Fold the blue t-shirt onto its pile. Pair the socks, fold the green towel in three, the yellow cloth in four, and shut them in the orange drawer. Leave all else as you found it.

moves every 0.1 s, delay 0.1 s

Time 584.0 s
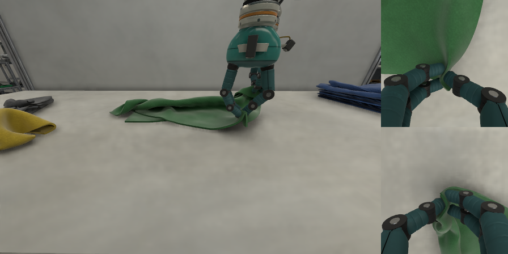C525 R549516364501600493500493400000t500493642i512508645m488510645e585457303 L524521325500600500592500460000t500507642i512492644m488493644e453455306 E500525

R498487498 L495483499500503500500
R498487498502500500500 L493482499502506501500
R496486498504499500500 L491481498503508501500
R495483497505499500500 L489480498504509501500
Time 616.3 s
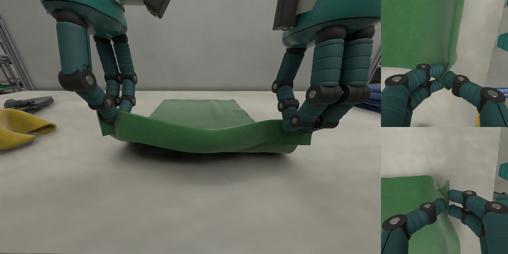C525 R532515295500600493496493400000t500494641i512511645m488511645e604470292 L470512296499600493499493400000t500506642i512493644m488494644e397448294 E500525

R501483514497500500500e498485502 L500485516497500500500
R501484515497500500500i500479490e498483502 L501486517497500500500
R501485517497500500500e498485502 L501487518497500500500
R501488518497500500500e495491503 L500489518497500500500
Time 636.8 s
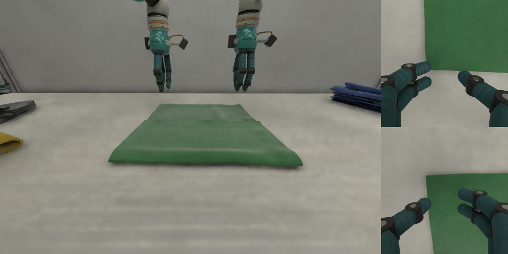C525 R535514366500600501497501400035t500473645i512526647m488526647e578460305 L473514369500600501497501400036t500527646i512474647m488475647e432457307 E500525

R500507501 L500507501
R501514502t500501500i500499500m500499500 L499514502t500499500i500501500
R501518502 L499517503
R500517502 L499516503m500501500
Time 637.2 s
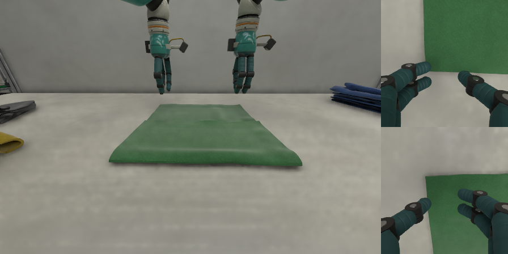C525 R536517367500600501497501400035t500473645i512526647m488526647e578462305 L473517370500600501497501400036t500527646i512474647m488475647e432458307 E500525

R500516502499500500500 L500517502
R501516503 L500516502t500499500i500501500
R501516503 L499516502499500500500
R501515502 L499515502
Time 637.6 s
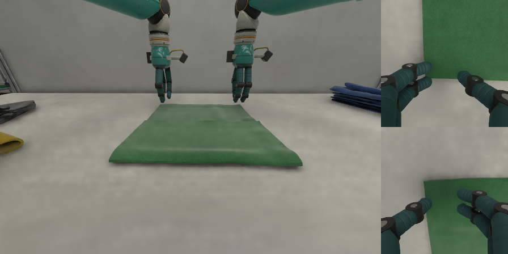C525 R536524368500600500497500400034t500474645i512525647m488525647e576466306 L472524371500600501497501400034t500526646i512475647m488475647e433462307 E500525

R500510501 L500510501
L500503501
hold
hold
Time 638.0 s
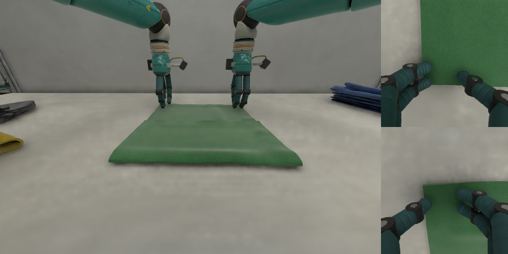C525 R536528368500600500497500400033t500474645i512525647m488525647e576468306 L472528372500600500497500400033t500525646i512475647m488475647e435465307 E500525

hold
R500501500 L500501500
R500503500 L500502500
R500504500 L500503500
R500504500 L499503500
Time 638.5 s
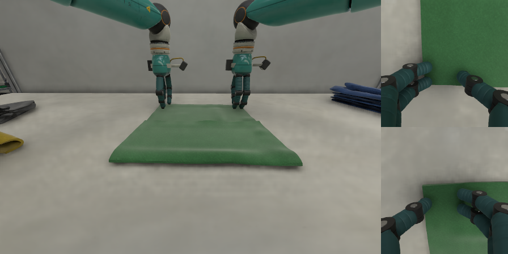C525 R536529368500600500497500400033t500474645i512525647m488525647e576468306 L472529372500600500497500400033t500525646i512475647m488475647e435465307 E500525

R500503500 L499503500
R500503500 L500503500
R500504500
R500505501 L500503500
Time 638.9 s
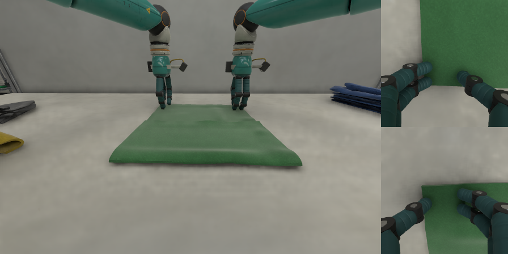C525 R536530368500600500497500400033t500474645i512525647m488525647e576469306 L472529372500600500497500400033t500525646i512476647m488475647e435465308 E500525

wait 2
L500503500
hold
Ri500499500
hold
R500504500t500503500i500497500m500498500
R500504499t500507498i500495499m500495499 L500503499t500494498i500505499m500505499
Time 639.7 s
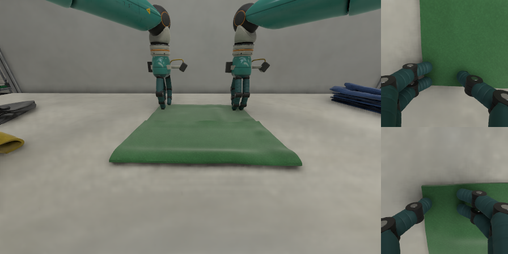C525 R536531368500600500497500400032t500475645i512524646m488524646e575469306 L472529372500600500497500400033t500525646i512476647m488475647e435465308 E500525

R501505498t500516495i500488497m500488497 L500503498t500487496i500510497m500510497
R501504498t500524490i500481494m500481494 L499503497t500478491i500517494m500517494
R501503498t500525488i500479492m500479492 L500502497t500473487i500522492m500521492
R500503498t500516493m500485495 L500502498i500518494m500517494
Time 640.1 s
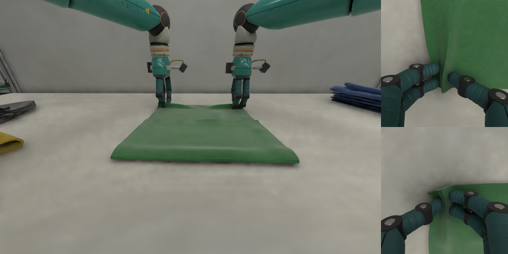C525 R536531367500600500497500400000t500493639i512510643m488511642e576470306 L472530371500600500497500400003t500508639i512488642m488488642e434465307 E500525

R500502497t500511496i500489497m500490497 L500501497t500487494
R500502497t500510496i500490497 L500501497t500488496i500511497m500511497
R500504497t500513494i500487495m500487495 L500502498t500486493i500513495m500513495
R500504497t500514493i500486494 L500503497t500484492i500515494m500515494
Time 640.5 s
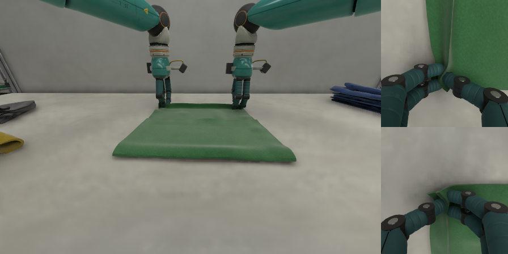C525 R536531366500600501497501400000t500493640i512510644m488509643e578470305 L472530370500600500497500400000t500506640i512491643m488491643e432465307 E500525

R500504496t500517491i500484493m500485494 L500503497t500483491i500516493m500516493
R500505496t500519490i500483493m500484493 L500503497t500482490i500517493m500517493
R500504497t500519489i500482492m500483492 L500504497t500481489i500518492m500518492
R500504497t500520489 L500504497
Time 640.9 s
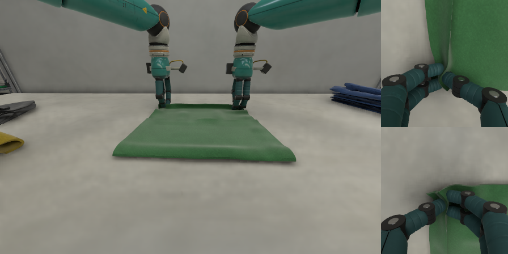C525 R536531365500600501496501400000t500494641i512509644m488508643e579470305 L472530368500600500497500400000t500505641i512491644m488491644e431465307 E500525

R501505497 L499504497t500480488i500519491
R501504497m500483492
L500503499
Ri500481491
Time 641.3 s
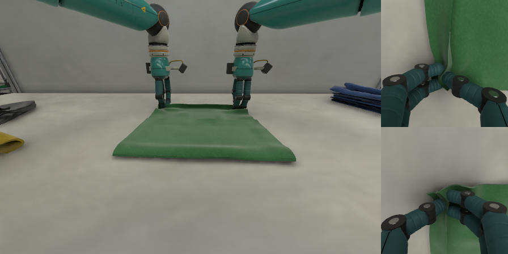C525 R536531364500600501497501400000t500494641i512509644m488508644e580470305 L472530368500600500497500400000t500505641i512491644m488491644e429465307 E500525

Lm500518491
hold
Rm500482491
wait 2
R500497498500500500500 L499496497500500500500
R500490495501500500500 L499489494501500500500
R499484494t500520488 L500483493502500500500
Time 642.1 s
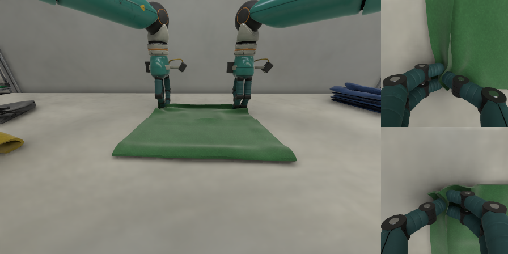C525 R536530363500600501496501400000t500494641i512509644m488508644e580470304 L472529367500600500497500400000t500505641i512491644m488492644e428464307 E500525

R500482494502500500500t500521488 L500482493502500500500
R499483493 L499484492
R500484493501500500500 L499485492501501500500
R499485492501500500500i500480490m500481491 L500485492
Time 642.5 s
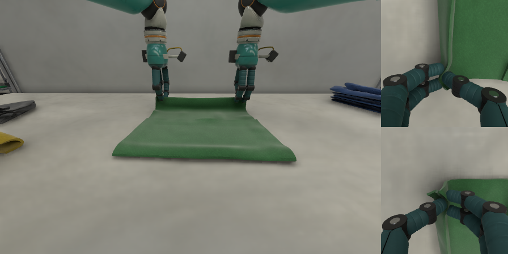C525 R536522360500600504497504400000t500494641i512510645m488509644e585465303 L472521363500600504496504400000t500505641i512492644m488492644e422459306 E500525

R500486491501500500500 L500486491501500500500
R500487490502500500500t500521487 L499486489502500500500
R499487490502500500500 L499486489503500500500
R499486489502500500500 L500486488503500500500
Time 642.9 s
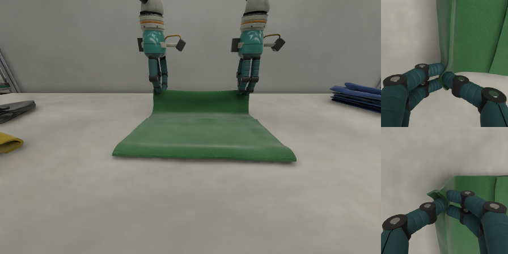C525 R536516357500600506497506400000t500494641i512510645m488508644e588463302 L471515359500600506496506400000t500505641i512491644m488492644e418456305 E500525

R499486488503500500500 L500486487502500500500
R500487486503500500500 L499487486502500500500
R500487485502500500500m500481490 L499487486502500500500m500519491
R499487485502500500500e510490494 L500487485503500500500
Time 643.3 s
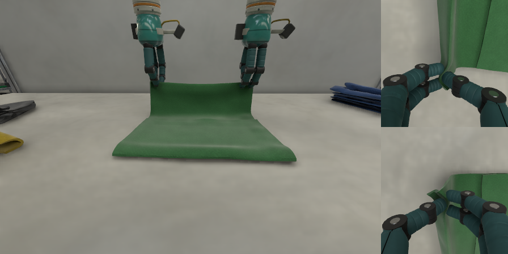C525 R535510351500599511497511401000t500494641i512510645m488508644e592461300 L471509353500599511496511401000t500505641i512491644m488492644e413452302 E500525

R499488485503500500500 L500487485503500500500
R499488484503500500500 L499488484502500500500
R500489484502500500500 L499489484502500499500
R499492484502500500500 L499491484503500500500
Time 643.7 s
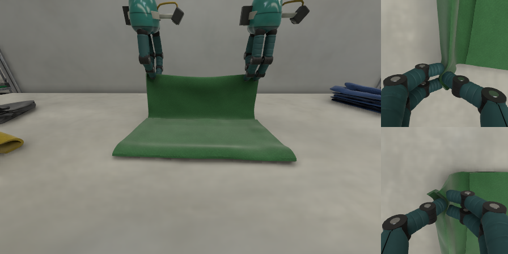C525 R535505344500599515497515401000t500494641i512509645m488508644e597457297 L471504346500599515496515401000t500505641i512492644m488492644e408448300 E500525

R499494484503500500500 L499493484503500500500
R499495484503500501500 L499496484502500500500
R499497484502500501500 L499498484502500500500
R499500484502500500500 L500499484503500500500
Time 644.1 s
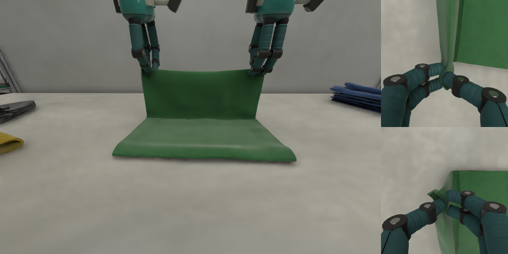C525 R535502337500598520496520402000t500494641i512509644m488508644e601455294 L471501339500598520496520402000t500505641i512492644m488492644e404446298 E500525

R500502483503500500500 L500501483503500500500e492495495
R499504482503500500500 L499504482503500500500e492496495
R499506482503500500500i500480490 L499506482503500500500
R499508482504500500500 L499508482503500500500
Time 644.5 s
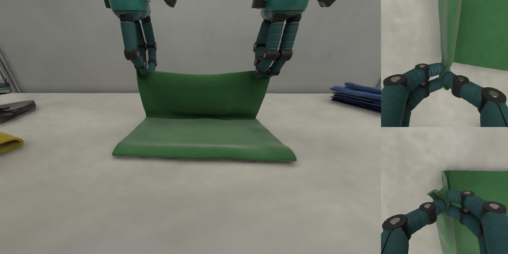C525 R534503329500597524497524403000t500494641i512509644m488508644e604455292 L471502332500597525496525403000t500505641i512492644m488492644e400444295 E500525

R499509483504500500500 L499509482503500500500
R499510483503500500500 L499510482503500500500
R499510484503500500500 L499511484503500499500
R499511486503500500500 L499511486503500499500
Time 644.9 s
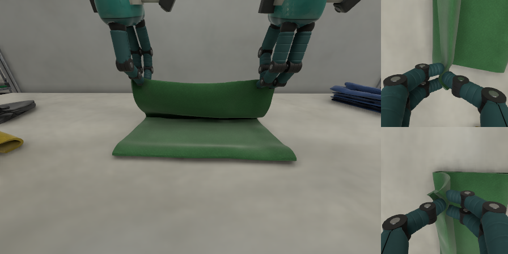C525 R534507322500595530496530405000t500494641i512509644m488508644e606456290 L470506324500595530496530405000t500505641i512492644m488492644e398445294 E500525

R499511488503500500500 L499510488503500500500
R500511490503500500500 L499511490503500500500
R500511491 L500511492
R499512491501500500500e500503500 L499512493501500500500
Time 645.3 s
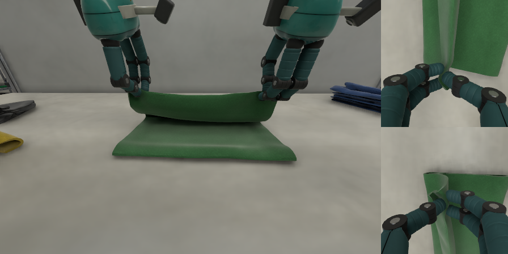C525 R534512316500594534496534406000t500494642i512509644m488508644e608459290 L470511319500594534496534406000t500505641i512492644m488492644e396448294 E500525

R499513492 L499513493
R499514493501500500500 L500514493501500500500
R499515494501500500500 L500514494
R499515495 L499515496501500500500
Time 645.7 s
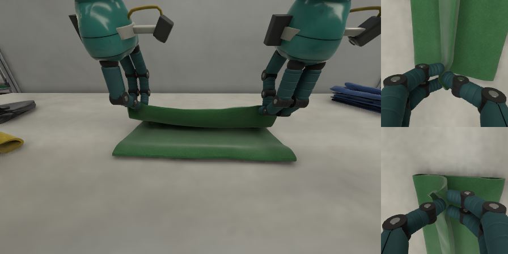C525 R534518314500593536496536407000t500494642i512509644m488508644e608461290 L470517316500593536496536407000t500505641i512492644m488492644e396450294 E500525

R500514496501500500500 L499514497501500500500
R500510498 L500509498501500500500
R500503499
hold
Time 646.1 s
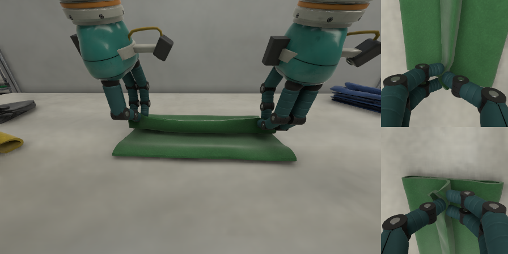C525 R533523312500593537496537407000t500494642i512509644m488508644e607465290 L469521315500593537496537407000t500505641i512492644m488492644e396454295 E500525

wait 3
Rt500520488i500481491m500482491 L500500500499500500500t500481489i500518491m500517491
R500500500499499500500t500518489i500483492m500484492 Lt500483490i500517492m500516492e501497500
Rt500513494i500487495m500488495 L500500500498500500500t500489495i500512495m500511495
R500500499498500500500t500500501i500498500m500499500 L500500499498500500500t500501501i500501500m500501500
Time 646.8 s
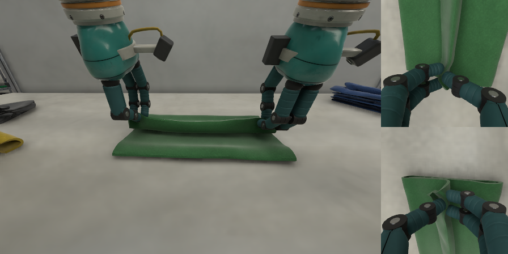C525 R534522312500593536497536407000t500494642i512509644m488508644e608464290 L469521315500593536496536407000t500505641i512492645m488492644e397453295 E500525

R500500498t500491504i500505502m500506502 L500499499498500500500t500510504i500494502m500494502
R500501498498500500500t500488503i500508501m500509501 L499500498t500513504i500492502m500491502
R500501497498500500500t500486502i500509501m500510501 L500500497498500500500t500515503i500490501m500490501
R500500497498500500500t500494501i500505501m500505501 L500500497t500507501i500495500m500495500
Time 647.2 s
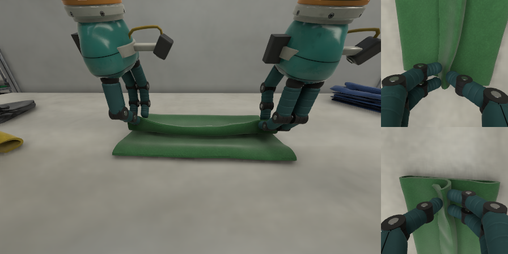C525 R533522311500594533497533406013t500484645i512515646m488515646e608464290 L469521315500594533496533406013t500515645i512485647m488485646e396453295 E500525

R500500497498500500500t500496500i500505500m500504500 L500500497498500500500t500504500i500495500m500496500
R500500497498500500500t500496500i500505500m500505500 L500501497t500503500i500496500m500496500
R500500497 L500501497498500500500t500503500i500496500m500496500
R500500496498500500500t500497500i500504500m500504500 L500500496498500500500t500504500i500496500m500496500
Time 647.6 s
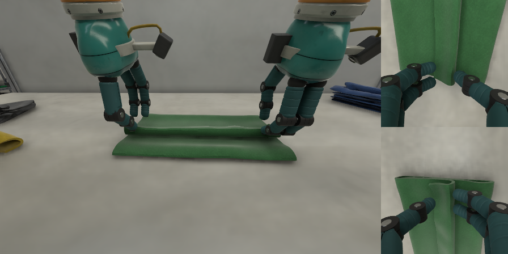C525 R533522310500595531497531405024t500478645i512520647m488520646e607464290 L469521313500595531496531405025t500522645i512480647m488480646e396453295 E500525

R500501496t500497500i500504500m500504500 L500500496498500500500t500504500i500496500m500496500
R500501496498500500500 L499500496498500500500
R500501494497500500500t500498500 L499501495497500500500m500498500
R500500493496500500500 L500501493496500500500
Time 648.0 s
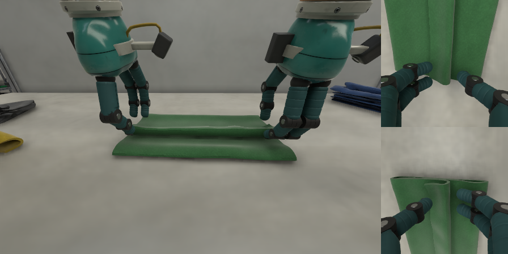C525 R533523308500596528497528404034t500474646i512525647m488525647e608464290 L469521311500596527496527404034t500526645i512475647m488475646e396453295 E500525

R500500492496500500500 L500501491496500500500
R499501490496500500500 L500500490496500500500
R499501488496500500500 L499501488496500500500
R499501487496500500500 L499501487496500500500
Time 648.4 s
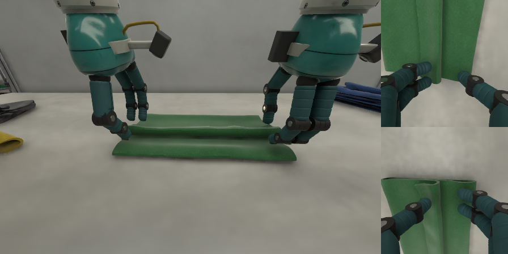C525 R533523304500598522497522402035t500473646i512526647m488526647e607464290 L469522307500598521496521402035t500527645i512475647m488475647e396453295 E500525

R499501487496500500500 L499501487495500500500
R500501487495500500500 L499501488496500500500
R500501488495500500500 L499501488496500501500
R499501489496500500500 L500501488495500501500
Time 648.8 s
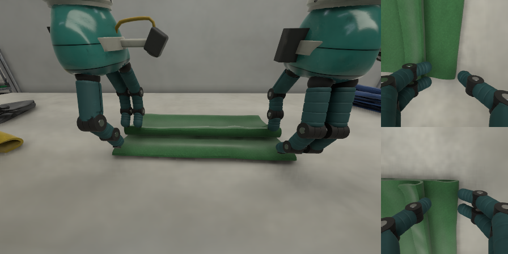C525 R533523298500599515497515401035t500473646i512526647m488526647e607464290 L469522301500599515496515401035t500527645i512475647m488475647e396453294 E500525

R499501490496500500500 L500500490495500500500e502498500
R500500492496500500500 L500500492496500500500e498495499
R500497494496500501500 L500498494496500500500e498496499
R500495495496500501500 L500495495496500500500e498497499
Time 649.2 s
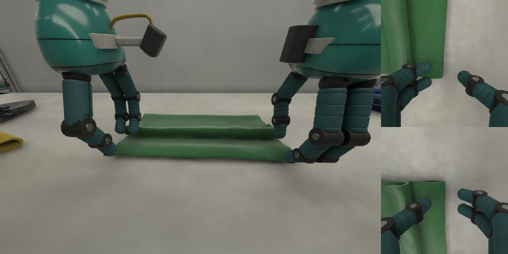C525 R533524294500599510497510401035t500473646i512526647m488526647e607465290 L469523297500600509496509401035t500527645i512475647m488475647e396453294 E500525

R500492496496500500500 L500491496496500500500
R500486497496500499500 L500486497497500500500
R500484498496500500500 L500485497496500500500
R500483499496500500500t500499500i500501500m500501500 L500484498496500500500t500501500i500499500m500499500
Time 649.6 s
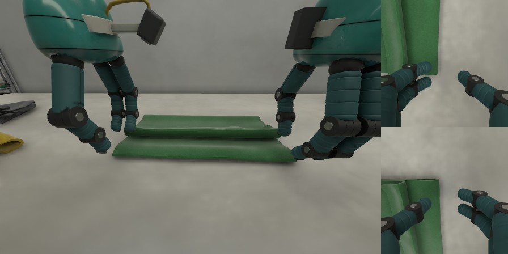C525 R533519292500600504497504400035t500473646i512526647m488526647e607462290 L469518295500600503496503400035t500527645i512475647m488475647e395450293 E500525

R500481503 L500482502
R500479507t500499500i500501500m500501500 L500480507t500501500i500498500m500498500
R501476512t500499500i500501500 L501477512t500501500
R501473517t500498500i500502500m500502500 L502474518t500502500i500498500m500498500
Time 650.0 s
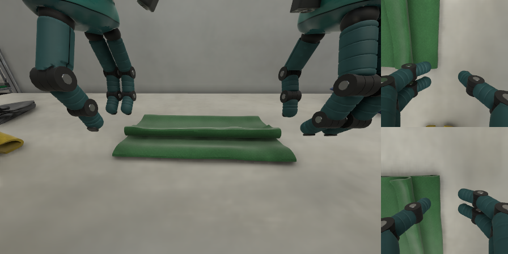C525 R533510294500600501497501400037t500472646i512526647m488527647e607457290 L469510296500600500496500400037t500528646i512473647m488473647e395446292 E500525

R501470522e498484500 L501472522
R501470523t500499500i500501500m500501500e496485501 L501472522t500501500
R500481515e497490501 L501482514
R500494505 L501494505
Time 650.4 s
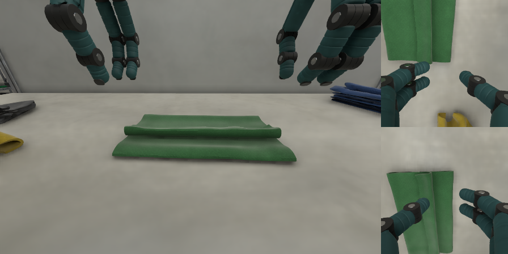C525 R533498303500600501497501400040t500471646i512528647m488528647e606451290 L469498305500600500496500400040t500529646i512472647m488472647e396442292 E500525

hold
hold
R497510511499500500500t500504500i500497500m500496500 L505509510499500501500t500496500i500504500m500504500
R494519522498501500500t500506499i500495499m500495499 L510519521t500494499i500505499m500504499e514508511
